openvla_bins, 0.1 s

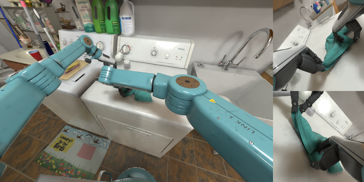R -67 9 577, 0 70 72, 57 -59 57, 37, tips 15 21 124, 21 73 125, 4 73 125. L -166 -123 626, 0 69 72, -94 25 -24, 0, tips 18 -37 125, 21 -52 126, 6 -43 123. Base. Camera 1357, 0 -70 -72

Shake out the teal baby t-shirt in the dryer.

128 129 129 128 128 128 101 128 128 128 128 128 128 128 128 128 128 128 128 128 128 128 0 128 128 128 128 128 128 128 128 128 128 128 128
